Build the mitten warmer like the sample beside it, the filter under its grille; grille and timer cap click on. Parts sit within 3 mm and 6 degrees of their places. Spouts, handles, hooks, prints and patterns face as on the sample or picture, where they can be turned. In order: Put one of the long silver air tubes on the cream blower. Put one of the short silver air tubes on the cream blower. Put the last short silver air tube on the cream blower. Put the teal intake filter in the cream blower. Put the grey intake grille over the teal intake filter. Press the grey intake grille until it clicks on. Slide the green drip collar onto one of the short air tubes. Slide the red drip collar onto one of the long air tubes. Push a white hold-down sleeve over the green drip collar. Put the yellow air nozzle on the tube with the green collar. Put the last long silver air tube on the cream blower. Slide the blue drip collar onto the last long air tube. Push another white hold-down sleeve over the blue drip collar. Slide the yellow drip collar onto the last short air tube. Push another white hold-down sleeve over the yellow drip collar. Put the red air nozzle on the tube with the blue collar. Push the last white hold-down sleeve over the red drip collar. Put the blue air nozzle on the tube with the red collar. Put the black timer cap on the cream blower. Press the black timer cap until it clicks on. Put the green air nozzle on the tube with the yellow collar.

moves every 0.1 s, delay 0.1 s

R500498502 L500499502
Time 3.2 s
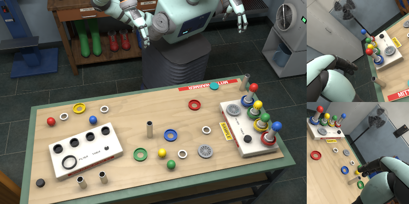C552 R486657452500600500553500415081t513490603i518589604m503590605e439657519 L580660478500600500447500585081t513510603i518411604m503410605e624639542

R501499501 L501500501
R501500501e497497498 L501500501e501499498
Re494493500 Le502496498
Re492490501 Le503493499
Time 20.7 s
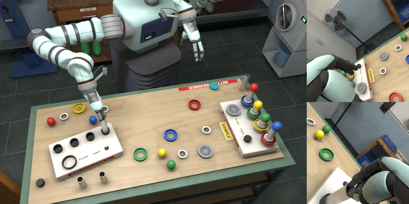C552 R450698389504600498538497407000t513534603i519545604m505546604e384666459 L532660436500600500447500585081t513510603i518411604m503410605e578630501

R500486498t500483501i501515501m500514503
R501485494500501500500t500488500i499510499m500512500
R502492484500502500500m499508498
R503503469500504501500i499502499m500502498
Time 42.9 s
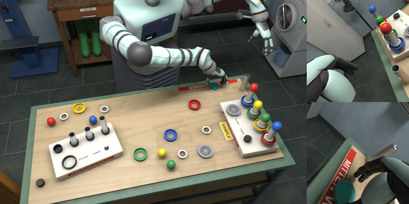C552 R572727457500600500600500504052t513507604i520572606m506572605e485656428 L613684471500600500447500585081t513510603i518411604m503410605e621654561

R498508502t500506500i500497500m500495500
R499510501m500495500
R499506501t500505500i500497500m500495500
Rt499504500i500496500m500495500
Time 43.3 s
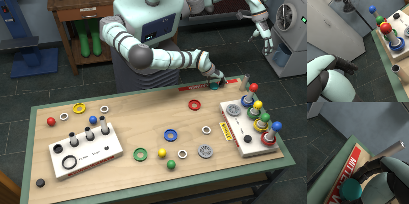C552 R572731458500600500600500504044t513512605i520569606m505567606e486658427 L613684471500600500447500585081t513510603i518411604m503410605e621654561

Rt499499500m500497500
Ri500495500m500500499
Rt500499500i500495500
Ri500494500
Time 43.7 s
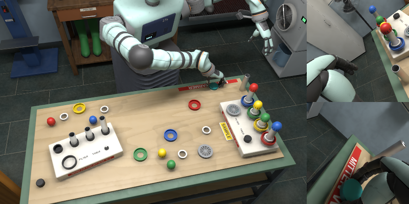C552 R572731458500600500600500504042t513511605i520565606m505566605e486659427 L613684471500600500447500585081t513510603i518411604m503410605e621654561

R498498499i500493499
R495492495t500505499i500498499m500499500
R490486490t501510499i500497499m500497500
R480484480500503500500t501511499m500496500
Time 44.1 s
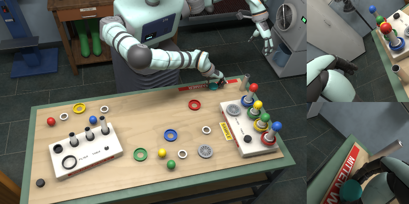C552 R570729456500600500600500503040t512511604i520562605m505565605e485658427 L613684471500600500447500585081t513510603i518411604m503410605e621654561

R471485469500507500500i499496499
R465487464500510500500t501510499i499494499m500495499
R462489462500512500500i499493499e460490492
R461490462500514501500t501511499
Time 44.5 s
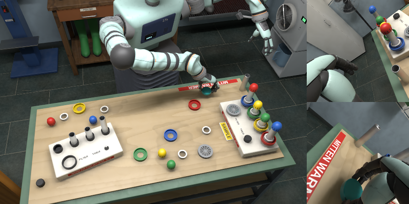C552 R558723442501600500600499492038t513513604i520562605m506565605e471654422 L612684471500600500447500585081t513510603i518411604m503410605e621654561

R461491463499514501500
R460492464499515500500
R458492464500516500500
R457492465500516501500
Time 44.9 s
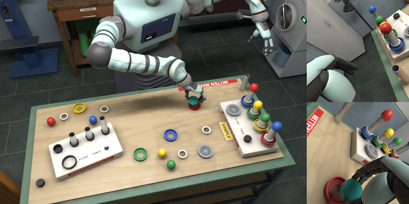C552 R540720425501600500595499469038t513513605i520562605m506564605e451650421 L613684471500600500447500585081t513510603i518411604m503410605e621654561

R457493465500517501500e464497506
R457493466500517501500e465497508
R457493468500517501500e465497510
R457493468500518501500
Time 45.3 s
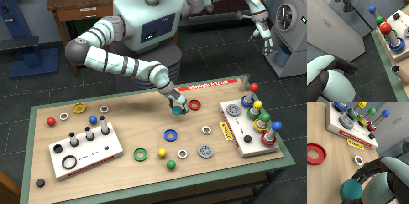C552 R521717410501600500584500446038t513513605i520562605m506564605e433649423 L612684471500600500447500585081t513510603i518411604m503410605e621654561

R456493468500518500500
R455493469499518500500
R455493470499518501500
R455493470500518501500
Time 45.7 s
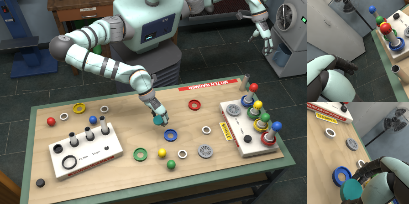C552 R502715395501600500566499425038t513513605i520562605m506564605e417650429 L612684470500600500447500585081t513510603i518411604m503410605e621654561

R454494471500518501500
R453494472499518501500
R453494473499518500500
R453494474500518500500
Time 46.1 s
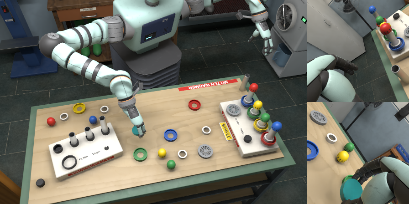C552 R481713382501600500543500410038t513513605i520562605m506564605e406652435 L612684470500600500447500585081t513510603i518411604m503410605e621654561

R453495475500517501500
R452496475500517501500
R452496476499517501500
R451496477499516501500
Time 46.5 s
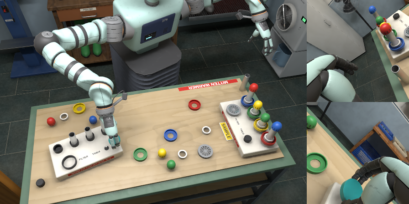C552 R460711370501600500518500402038t513513605i520562605m506564605e399655441 L612684470500600500447500585081t513510603i518411604m503410605e621654561

R450498478500515500500
R451499480500515500500
R451500481499514501500
R452503482499512501500
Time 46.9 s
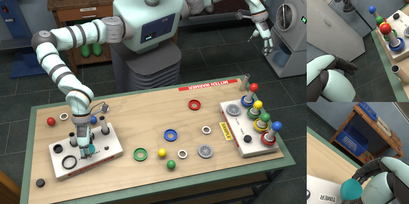C552 R437711360501600500494500400038t513513605i520562605m506564605e396656444 L612684470500600500447500585081t513510603i518411604m503410605e621654561

R456506485499511501500
R469508490499509501500
R482509495499506500500
R492505499
